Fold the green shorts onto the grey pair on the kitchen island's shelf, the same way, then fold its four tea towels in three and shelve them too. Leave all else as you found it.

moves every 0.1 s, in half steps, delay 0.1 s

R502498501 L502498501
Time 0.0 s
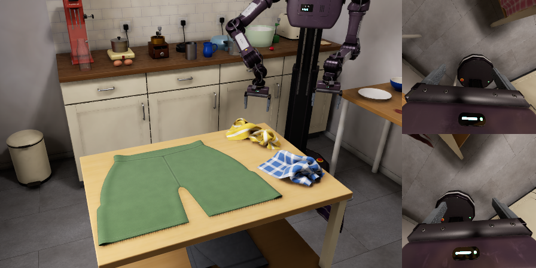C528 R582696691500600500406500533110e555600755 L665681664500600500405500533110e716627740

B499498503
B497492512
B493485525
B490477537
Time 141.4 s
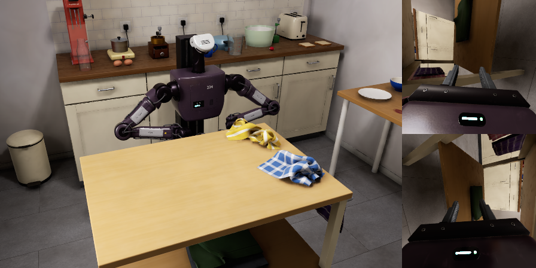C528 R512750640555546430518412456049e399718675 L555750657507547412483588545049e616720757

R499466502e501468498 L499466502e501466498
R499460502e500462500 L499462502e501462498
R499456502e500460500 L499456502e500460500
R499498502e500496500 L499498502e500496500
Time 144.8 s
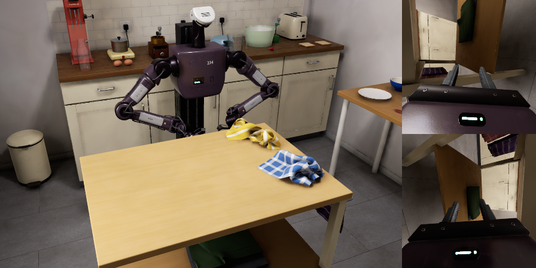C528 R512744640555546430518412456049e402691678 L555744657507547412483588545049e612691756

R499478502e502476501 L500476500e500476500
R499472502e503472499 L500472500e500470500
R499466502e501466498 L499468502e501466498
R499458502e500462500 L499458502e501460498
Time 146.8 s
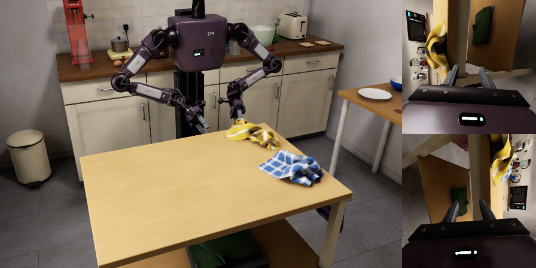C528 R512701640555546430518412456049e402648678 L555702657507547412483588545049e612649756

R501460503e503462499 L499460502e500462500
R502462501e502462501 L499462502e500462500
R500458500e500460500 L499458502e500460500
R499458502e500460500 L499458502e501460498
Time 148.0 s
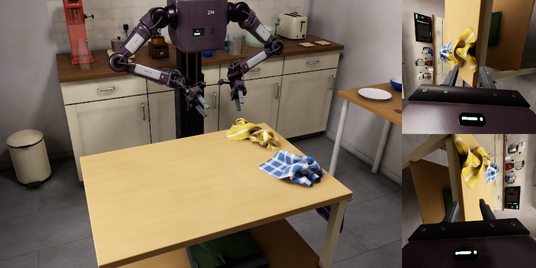C528 R512674640555546430518412456049e402622678 L555674657507547412483588545049e612623756

R499460502e500460500 L499460502e500460500
R499458502e500460500 L499460502e500460500
R499460502e500460500 L499460502e500460500
R499460502e501460498 L499458502e501460498
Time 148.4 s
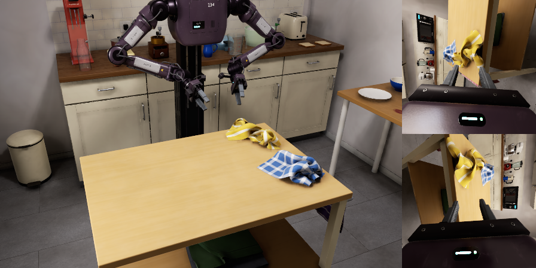C528 R512666640555546430518412456049e402613678 L555666657507547412483588545049e612614757

R499462502e503462499 L499460502e501460498
R499466502e502462501 L499466502e498462499
R499474502e504468502 L499474502e496466498
R501480503e503478499 L499482502e498478499
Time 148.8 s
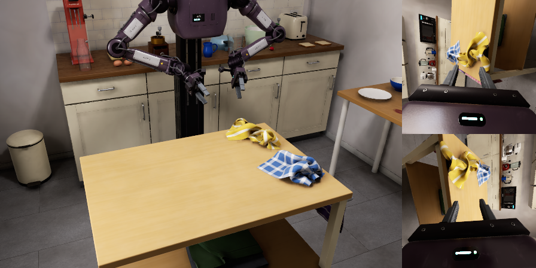C528 R512658640555546430518412456049e402605678 L555658657507547412483588545049e612605756

R499488502e501490498 L499488502e501488498
hold
hold
R505500498502496505500 L500500500502500501500
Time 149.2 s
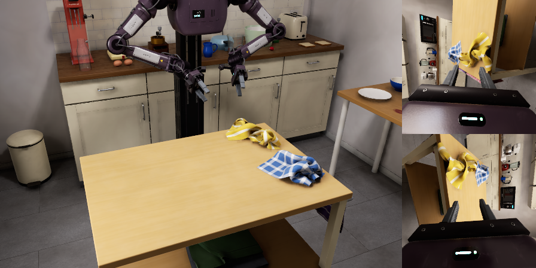C528 R512657640555546430518412456049e402603678 L555657657507547412483588545049e612604756

R510502491504490511500 L503504497506498501500
R515504485506484516500 L505508493513496501500
R517508481508480521500 L506512492514496502500
R520508480507478523500 L506512492514496502500
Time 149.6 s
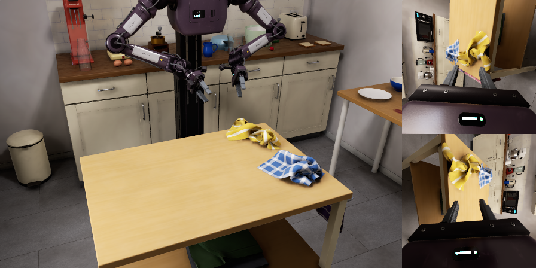C528 R515658637556554437530416455049e402600673 L556658655508552415481584550049e612604755

R520508480507478523497 L508512492517496501500
R518508479510478522500 L505512493517498501500
R517508481509478524500 L505512493516498503500
R517508481509478524500 L507512494516496503500
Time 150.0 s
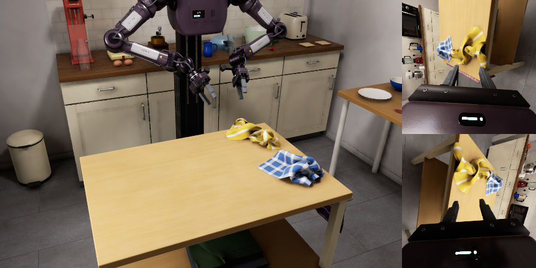C528 R519660632555567450551426457049e404596666 L558662653509563423479577560049e613603753

R517508481509478524500 L507512494514496502500
R515508480509480524500 L505512493514496502500
R517508481509480524497 L507512494517496501500
R515508480509478524500 L507512494517496501500
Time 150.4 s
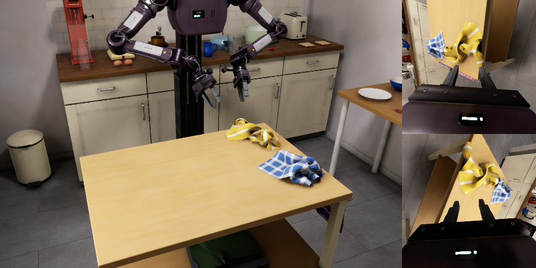C528 R524662627549579463569439462043e413598659 L559665651511571431476569568049e613604751

R515508480509478524500 L507512494516496503500
R515508480511478524500 L505512493516498503500
R514508482511478524500 L504512495515498500500
R513506480509478526500 L504512495515496500500e470528494
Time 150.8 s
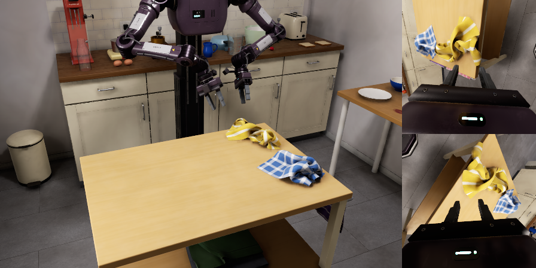C528 R527664622539589476585455471043e427599651 L561668649512580441473560575049e609608751

R513506480507478525497 L504510495516496503500e463532495
R515506480507478523500 L506512496516496503500e454538495
R513506480509480524500 L506512496517496501500
R512506481509480524500 L503512497515496500500
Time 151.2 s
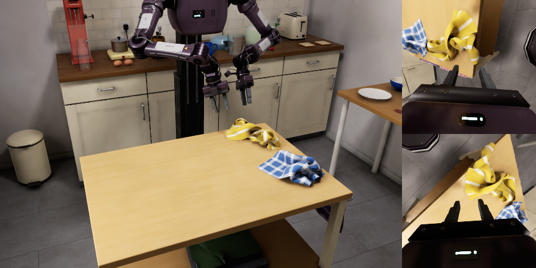C528 R531666616523597489596476485040e444596644 L563671647513587453470549582049e600615750

R512506481507478523500e584464473 L503512497514496502500
R512510483507478523500e585454476 L503510497516496503500
R510512482507480523500e588454484 L503512499517496501500
R511522479507484518497 L505522493513498499500
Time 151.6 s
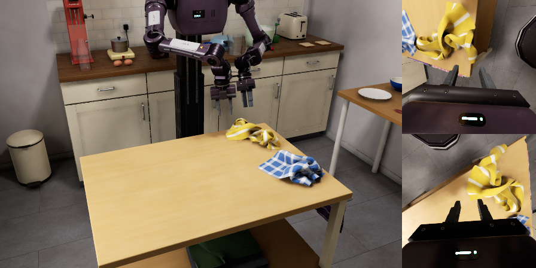C528 R534669612506600498600494501040e462587639 L564674646513592464466538586049e588622748

R517534475505488513500 L507532488509498500500
R519556478501494507500 L506542485
R519568482 L505548489
R512562488 L505540493500500500500
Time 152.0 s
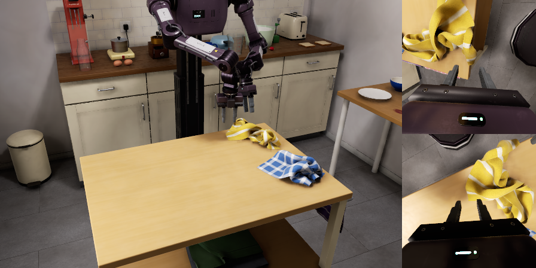C528 R538679607500600501600500506037e480586644 L565682644513594468466534587049e589622743

R508544492 L502526496
R499522497 L498512499
hold
R494498504 L497498501
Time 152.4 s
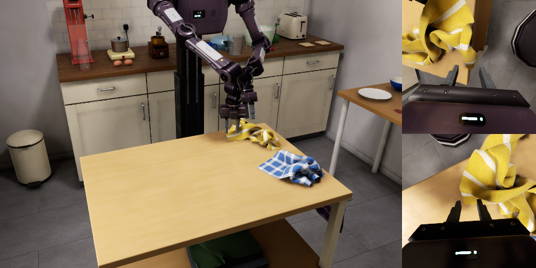C528 R540687605500600500600500506037e488586649 L566687643513594468466534587049e590621742

hold
hold
hold
R498508506 L497514501
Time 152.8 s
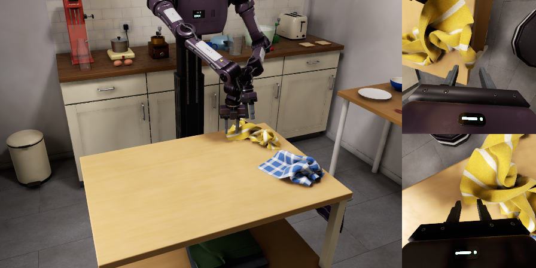C528 R540687605500600500600500506037e488586649 L566687643513594468466534587049e590621742

R496520505 L497528501
R498524504498500499500e525508522 L499532502
R495522507e497516507 L500528500
R486512507e495510502 L497518501
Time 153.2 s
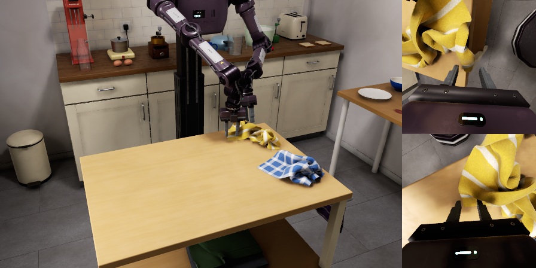C528 R540693605500600500600500506037e492588653 L566694643513594468465534587049e591620740

R491500505500500500500e499502502
hold
L499498502500500500486
hold
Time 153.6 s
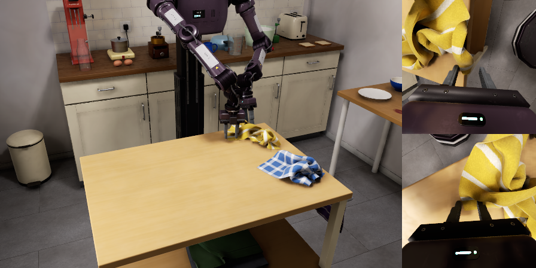C528 R540693605500600500600500506037e492589653 L566695643513594468466534587049e591620740

hold
hold
hold
hold
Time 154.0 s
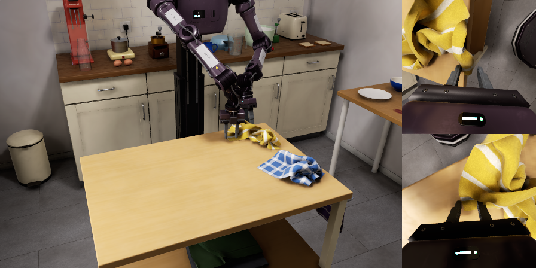C528 R540693605500600500600500506037e492589653 L566695643513594468466534587035e591620740

L499498502500500500485
hold
L497498501
hold
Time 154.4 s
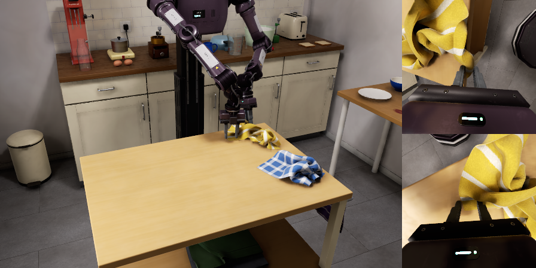C528 R540693605500600500600500506037e492589653 L566695643513594468466534587020e591620740

L497498501500500500490
L497498501500500500490
L499498502500500500495
L499500502500500500495
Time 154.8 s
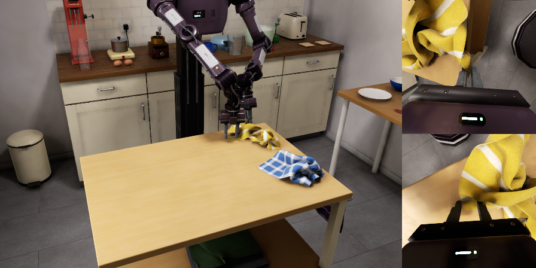C528 R540693605500600500600500506037e492589653 L566695643512594468465534588003e591620740

hold
L497498501
hold
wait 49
R494498504
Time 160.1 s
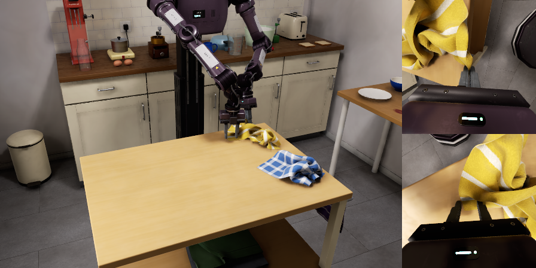C528 R540693605500600500600500506037e492589653 L566695643512594469465534588003e591620740

R494502504
R495502507
R495502507
R495502507
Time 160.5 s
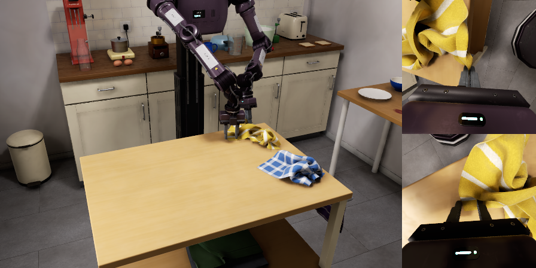C528 R540694605500600500600500506037e493588653 L566695643512594468465534588003e591620740

R495502507500500500495
hold
hold
hold
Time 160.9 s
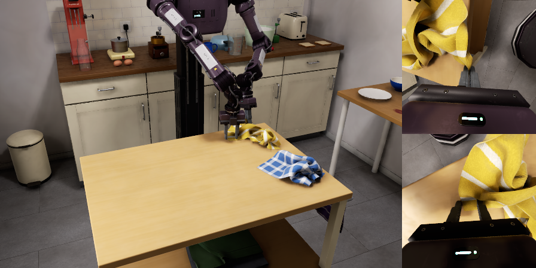C528 R540694605500600500600500506033e493588653 L566695643512594468465534588003e591620740

R492500508
hold
R492502508499500502494
hold
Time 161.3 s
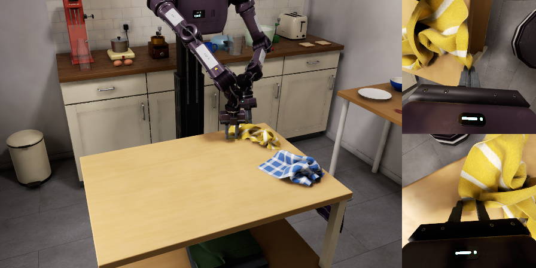C528 R540694605500600500600500506027e493588653 L566695642512594468465534588003e591620740

R491500507500500500500
R491502507
hold
hold
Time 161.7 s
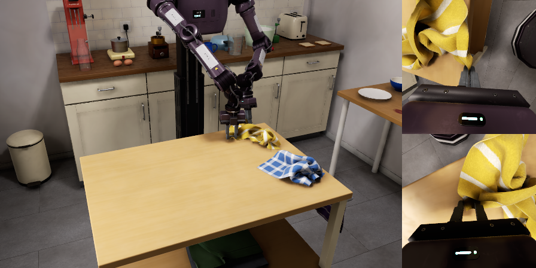C528 R540694605501600500600499506026e493588653 L566695643512594468465534588003e591620740

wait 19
R491504507
R491502507
hold
hold
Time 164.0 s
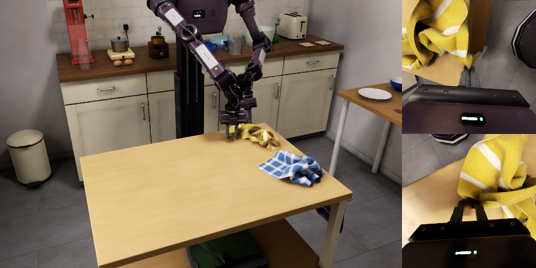C528 R540694605501600500600499506026e493588653 L566695643512594469465534588003e591620740

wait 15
R491504507
hold
R491502507
hold
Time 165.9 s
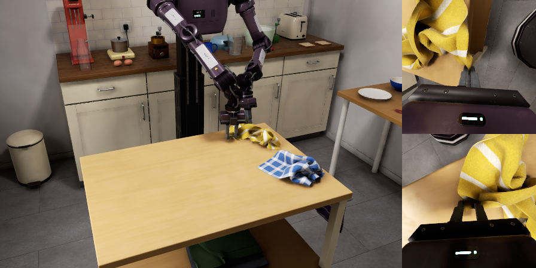C528 R540694605501600500600499506026e493588653 L566695643512594468465534588003e591620740

hold
hold
R491502507499500502494
hold
R491500507
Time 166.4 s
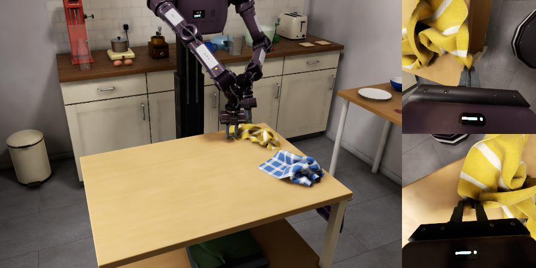C528 R540694605500600500600500506026e493588654 L566695643512594468465534588003e591620740

hold
hold
R491502507
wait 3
R491500507
hold
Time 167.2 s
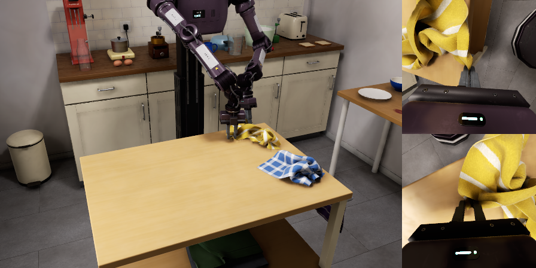C528 R540694605500600500600500506020e493588653 L566695643512594468465534588003e591620740

hold
hold
R491502505
hold
